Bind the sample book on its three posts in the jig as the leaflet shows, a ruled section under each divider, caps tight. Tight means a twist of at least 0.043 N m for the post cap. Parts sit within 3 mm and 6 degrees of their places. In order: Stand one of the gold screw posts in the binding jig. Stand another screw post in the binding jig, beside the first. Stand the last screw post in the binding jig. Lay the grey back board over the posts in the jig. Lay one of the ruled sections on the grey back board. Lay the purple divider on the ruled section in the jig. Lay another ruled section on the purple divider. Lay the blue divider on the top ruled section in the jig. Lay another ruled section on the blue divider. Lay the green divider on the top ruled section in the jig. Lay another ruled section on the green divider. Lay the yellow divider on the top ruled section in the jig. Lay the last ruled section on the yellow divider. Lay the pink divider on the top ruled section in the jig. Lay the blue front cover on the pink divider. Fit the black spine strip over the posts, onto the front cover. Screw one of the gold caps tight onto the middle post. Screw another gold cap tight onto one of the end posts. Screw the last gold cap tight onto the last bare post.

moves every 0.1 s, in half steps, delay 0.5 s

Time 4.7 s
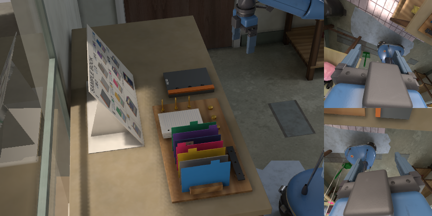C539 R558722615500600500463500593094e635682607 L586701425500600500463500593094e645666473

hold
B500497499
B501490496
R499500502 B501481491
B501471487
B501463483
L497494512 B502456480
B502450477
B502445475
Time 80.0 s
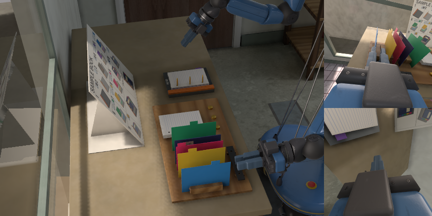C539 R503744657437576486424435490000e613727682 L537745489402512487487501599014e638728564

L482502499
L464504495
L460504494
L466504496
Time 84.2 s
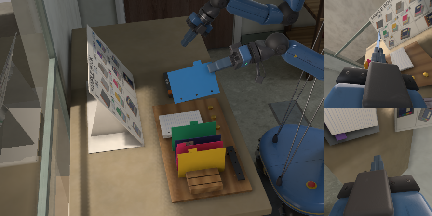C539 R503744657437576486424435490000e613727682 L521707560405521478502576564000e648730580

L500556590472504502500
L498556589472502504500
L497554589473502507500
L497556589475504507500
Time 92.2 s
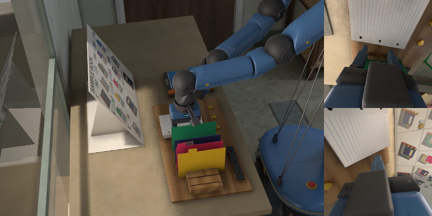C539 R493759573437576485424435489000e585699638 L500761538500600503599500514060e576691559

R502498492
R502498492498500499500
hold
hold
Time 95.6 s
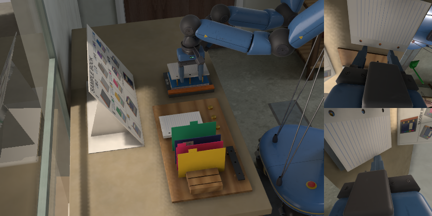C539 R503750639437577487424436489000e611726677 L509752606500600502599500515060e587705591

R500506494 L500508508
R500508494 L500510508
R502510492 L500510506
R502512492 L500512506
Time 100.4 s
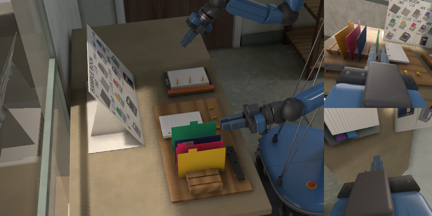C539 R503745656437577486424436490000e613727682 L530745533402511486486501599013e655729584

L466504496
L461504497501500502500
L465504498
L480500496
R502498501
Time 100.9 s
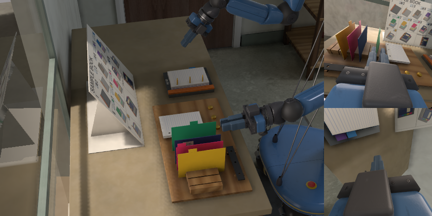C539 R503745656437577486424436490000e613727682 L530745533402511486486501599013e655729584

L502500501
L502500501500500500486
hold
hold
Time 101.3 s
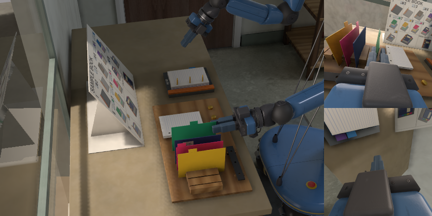C539 R503745656437577486424436490000e613727682 L521746532401510486486500599013e649730580

hold
hold
hold
L501480502
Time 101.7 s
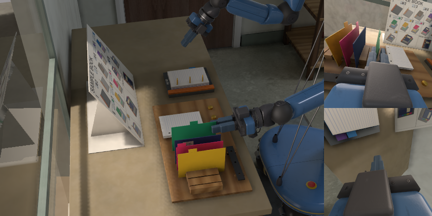C539 R503744656437577486424436490000e613727682 L522746532401510486486500599012e648730580

L503458503
L505436506498500499500
L505422510496500499500
L503428524487500496500
L501446540477502493500
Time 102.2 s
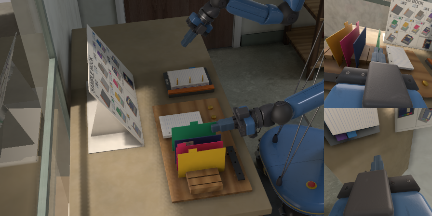C539 R503745656437577486424436490000e613727682 L522746532402510486486500599000e648730580

L499468560464504489500
L498484577454506486500
L497498587448506485500
L496504591444506483500
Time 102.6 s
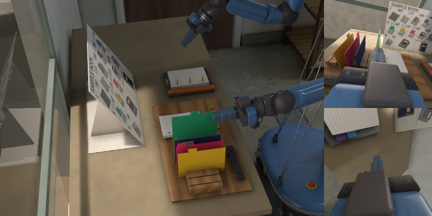C539 R503745656437577486424436490000e613727682 L522733533402511486486502599000e650730581

L497508593442506483500
L498514591442506483500
L497520593444506485500
L499522596445506488500
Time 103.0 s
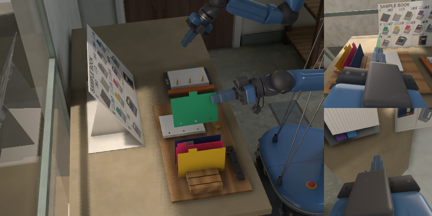C539 R503745656437577486424436490000e613727682 L523726546402515485490528595000e654729582

L501526596447506490500
L499530596452504492500
L499532596457504498500
L499534596460504501500
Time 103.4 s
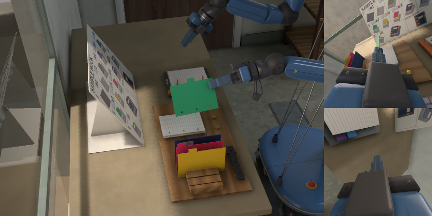C539 R503745656437577486424436490000e613727682 L522728566404520482500567575000e657729580

L497536595465504504500
L495536594469504507500
L495536593471502508500
L495534586475502507500
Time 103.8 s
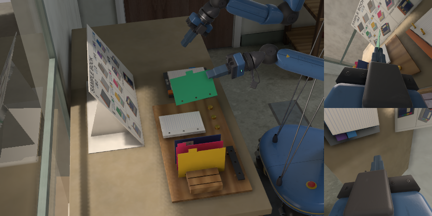C539 R503745656437577486424436490000e613727682 L522734588405519477508590543000e654729578

L495530572482504505500
L494524557489502503500
L493518544493500502500
L496514534
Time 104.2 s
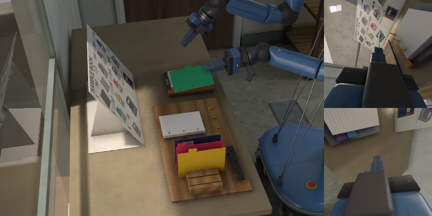C539 R503745656437577486424436490000e613727682 L522742609404509475505599516000e646730581

L497510524
L497508516
L500504508
L501500502500502500500
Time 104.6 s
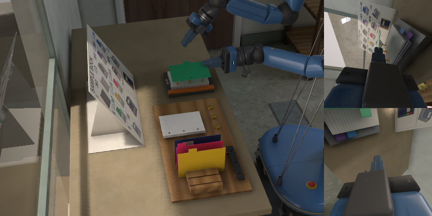C539 R503745656437577486424436490000e613727682 L521748626403501476500600501000e637728590

L500500500
hold
hold
L500502500
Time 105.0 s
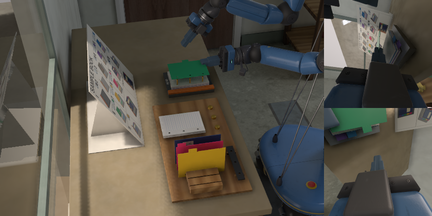C539 R503745656437577486424436490000e613727682 L520751632403500476500600500000e633727594

L500506500
L500508500
L500508500
L500508500499500496500
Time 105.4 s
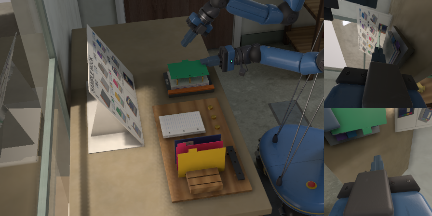C539 R503745656437577486424436490000e613727682 L520751632403500476500600500000e633727594

L500506500500500492500
L500506500503500490500
L500506500503500488500
L501508498502500488500
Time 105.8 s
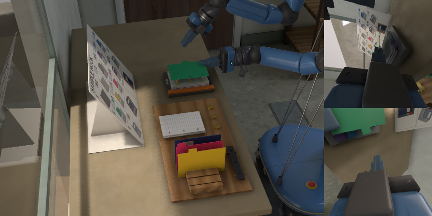C539 R503745656437577486424436490000e613727682 L520753632403500476500600500000e633727594

L500508500501500490500
L500504500500500494500
hold
hold
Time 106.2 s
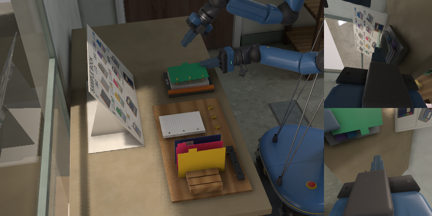C539 R503745656437577486424436490000e613727682 L520754632403506476506600501000e633727594

L500500500500500500512
hold
hold
hold
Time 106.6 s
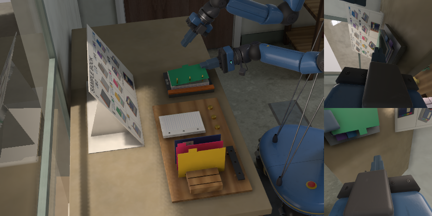C539 R503745656437577486424436490000e613727682 L520756632404512476513599501000e633727594

hold
hold
L509498513500506500500
L517498526500512500500
L521500529500514500500
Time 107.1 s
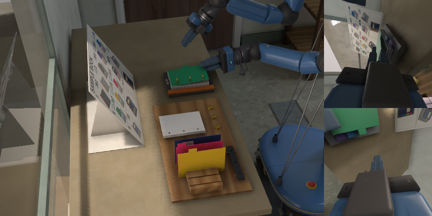C539 R503745656437577486424436490000e613727682 L520756632404513476513599501012e633727594

L521498527501514498500
L517496507502510494500
R499500498 L511490483503504488500
R499500481 L511484455505500476500
R499500462 L512476433505500468540
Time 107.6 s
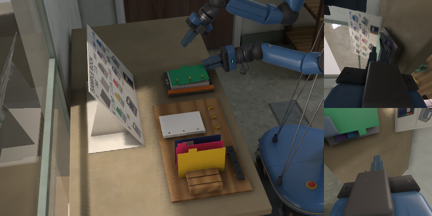C539 R503745656437577486424436490000e613727682 L522756636402513482513599500012e635728593

R497500441 L505478412506500460540
R496502424 L495484398507500454540
R496502415 L483492397507500454540
R495502411 L473502400507500454535
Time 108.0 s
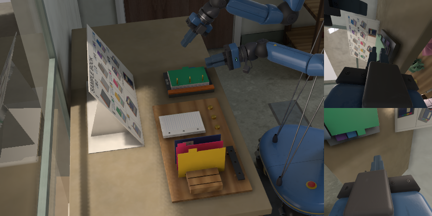C539 R503745656437577486424436490000e613727682 L526754635403520488520598501012e639729589

R495504411 L466504402509500457500
R493504410 L465504400509500457500
R493506410 L467506400507500456500
R493508410500498500500 L467506400507500456500
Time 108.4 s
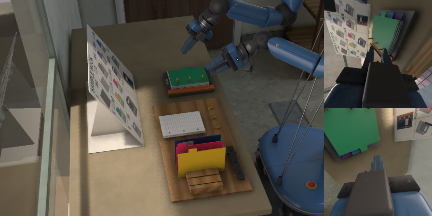C539 R502745642437577486424436490000e610726678 L526750615414550490550587506032e645730582

R491508410 L468506399507500456500
R489510411 L468504399507498456500
R486514412 L467502400507498456500
R486516414 L466502402506500458500
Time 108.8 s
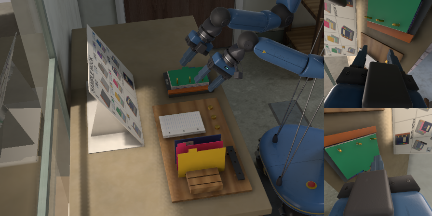C539 R501746622437577486424436490000e605723670 L518751592435576494575565510060e634729583

R486516421 L469504407506500460500
R487516425 L473504415505500464500
R490520435 L480510427504500474500
R493522446 L483520437501498482500
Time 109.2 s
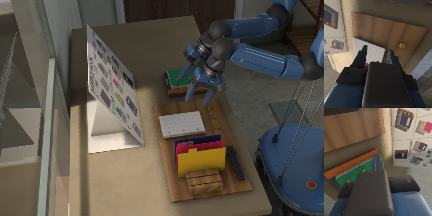C539 R498749602437577486424436489000e598718660 L510752570464593498592536513060e611722578

R497524460 L490526451501498490500
R499522468 L494524465
R500516479 L499522477
R500510487 L498516485498500499500
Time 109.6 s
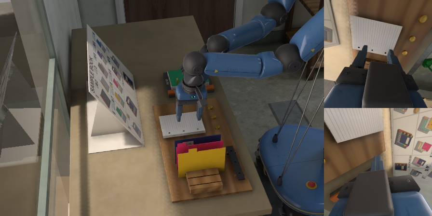C539 R495753584437577486424436489000e591709648 L503753550493600503599507514060e587705567

R502506494 L498508491
R501502498
hold
hold
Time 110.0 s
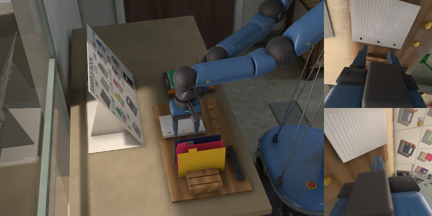C539 R494758575437577486424436489000e587702640 L501759540499600504599500515060e578693560

hold
R500506500 L499506502
R500512500 L499512502
R501510498 L499512502
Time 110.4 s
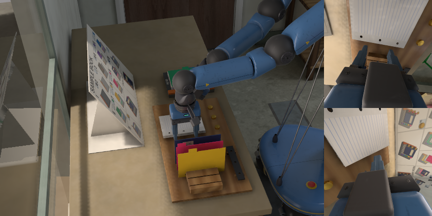C539 R494759574437577485424436489000e586700638 L501760538500600503599500515060e577691559

R501508496 L499508504
R502504494 L498504508
R502502492 L499500510
R503498490 L499498510
R503498490 L500500508
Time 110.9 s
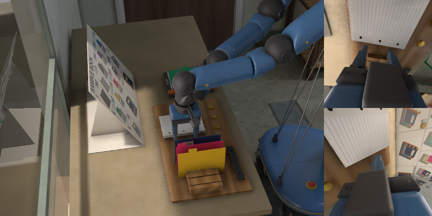C539 R494761574437577486424436489000e585699638 L501762539500600503599500515060e577691559

L500500508502502501500
hold
hold
R501486496 L500488515
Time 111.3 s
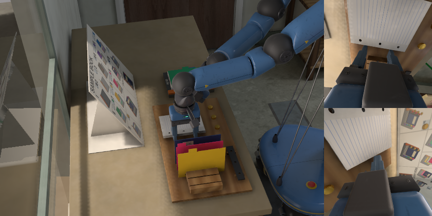C539 R494762573437577486424436489000e585697637 L500763540500600503599500515060e576691560

R502472501 L501474519
R503462509 L500466527
R504460520 L503464538
R508468536 L505470554
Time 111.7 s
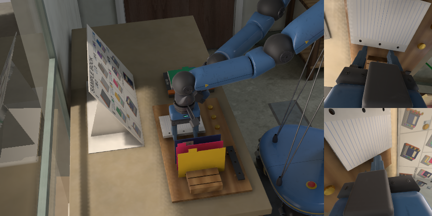C539 R494762572437577487424436489000e584696636 L500763540500600503599500514060e576691560

R510476549 L507480567
R512482566 L508484584
R514482579 L511484595
R516482586 L515482605
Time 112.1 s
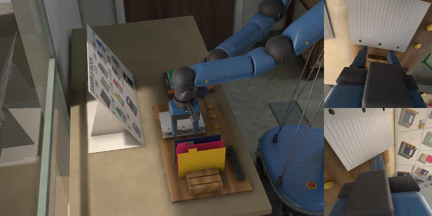C539 R494758574437577487424436489000e586700639 L500759542500600502599500515060e578693561

R517482589 L514482606
R517486589 L514486606
R515490588 L514490606
R515496588 L512494606
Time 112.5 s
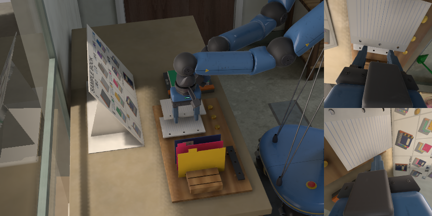C539 R496752587437577487424436489000e592710649 L502754554499600502599500515060e581699568

R514500586 L511500602
R513502575 L510502593
R511502562 L508502579
R507504548 L504502564
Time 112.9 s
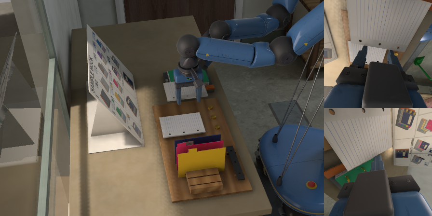C539 R499749608437577487424436489000e599719662 L505750575499600502599500515060e585704577

R502506534 L502504551
R502504521 L499504537
R501502511 L500502529
R501500502 L498498520
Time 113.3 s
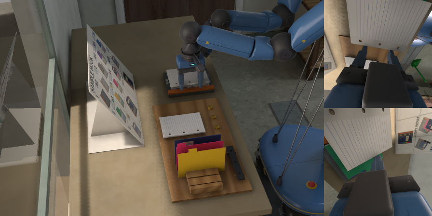C539 R502749628437577487424436489000e607725672 L508750595500600502599500515060e587706586

hold
hold
hold
hold
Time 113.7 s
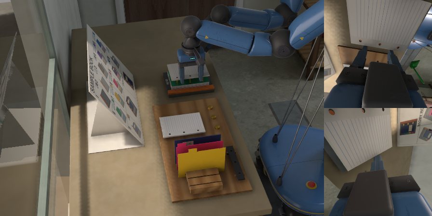C539 R503750637437577487424436489000e610726676 L509751605500600502599500515060e587705590

R504500493496500499500 L499500510
R504502493 L499502510504504501500
R504506493498500501500 L499504510
R502508492 L500506508
R502508492 L500506508
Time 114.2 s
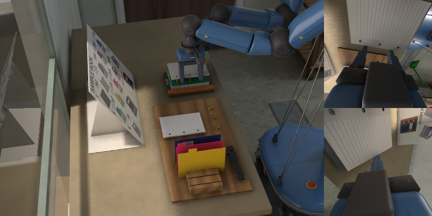C539 R503750639437577487424436489000e610726677 L509752606500600502599500515060e587705591

R502508492 L500508508
R500510492 L500510508
R500512492 L500510508
R502514492 L500514508
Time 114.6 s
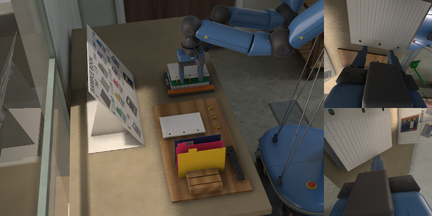C539 R503752639437576488424436490000e611726677 L509753606500600502599500514060e587705591

R502516492 L500518508
R502516492 L500516508502502501500
R502512492 L500510508
R502506492 L500506508
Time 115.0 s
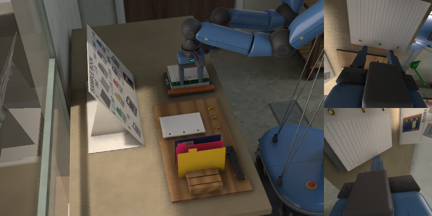C539 R503754639437576488424436490000e612727677 L509755606500600503599500514060e587705591

hold
hold
hold
R501498496 L501496502
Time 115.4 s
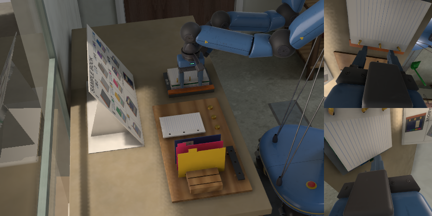C539 R503757639437576488424436490000e612727678 L509759606500600502599500514060e588706591

R501498502 L502496499
R499494510498498499500 L504492493
R497488518 L505484489
R497476530 L508466486
R498464541 L514452481502498501460
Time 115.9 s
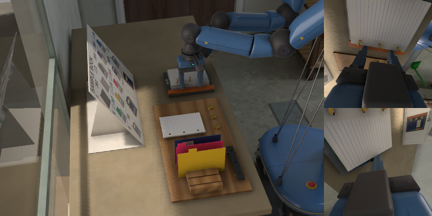C539 R503758639437576488424436490000e612727678 L509759606500600502599500514060e588706591

R501456552 L519452470508490509460
R506454556500498500500 L526462456514482517460
R507462548 L536472436519474527460
R503474532 L540480420525466535473
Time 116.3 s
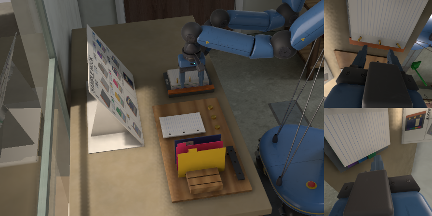C539 R502756642437576486424436490000e612727678 L510756605499600503599500513060e588707590

R502488515 L545484413528460538500
R501496504 L546484409530458540500
L544484409532458541500
L543486406532458541500
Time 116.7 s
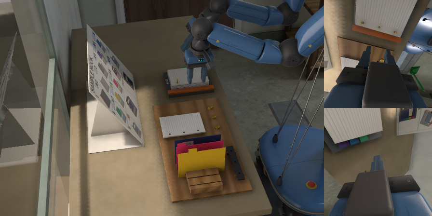C539 R503747653437576485424436490000e613727681 L514747597489599510597508523034e594712585

L535490402530458540500
L531492396530458540500
L526498393528458540500
L520502389528460540500
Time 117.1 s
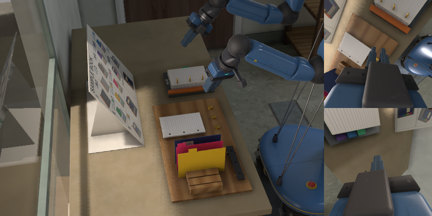C539 R503744656437576486424436489000e613727682 L524743577456587523580526554014e618724576

L515506388527462537500
L511508386527462537500
L507510387525462535500
L504514389524464532500
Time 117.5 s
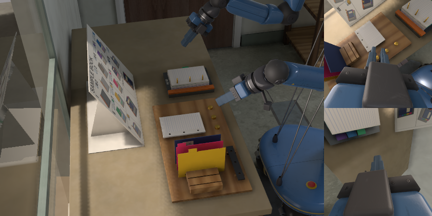C539 R503744657437576486424436490000e613727682 L531740555426563523550529582014e640729576

L503514399521468529500
L500512415518474524500
L499510435513480519500
L499508454509486513500
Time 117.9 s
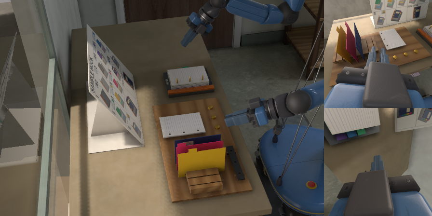C539 R503744657437576486424436490000e613727682 L534742530407536509517519597014e647730579

L498506470506490508500
L500502479503492505500
L501500490501496502500
hold
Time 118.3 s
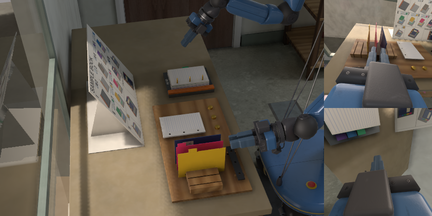C539 R503744656437576486424436489000e613727682 L534744510402516492493505600014e644730576

hold
L482502497
L466504496
L462504495
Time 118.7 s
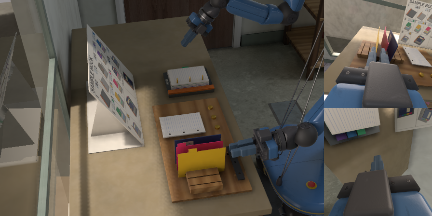C539 R503744657437576486424436490000e613727682 L534745503402511486486500599014e642729573

L466504494
L480500496
hold
L502500501
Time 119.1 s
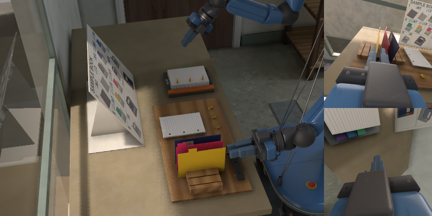C539 R503744657437576486424436490000e613727682 L532745503402510486486500599014e642729572

L502500501500500500486
hold
hold
hold
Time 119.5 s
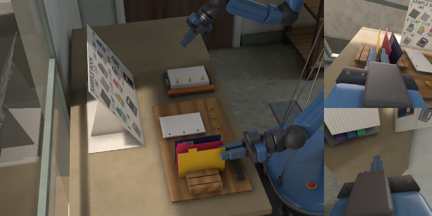C539 R503745656437577486424436489000e613727682 L526746502402510486486500599014e637728568

hold
hold
hold
hold
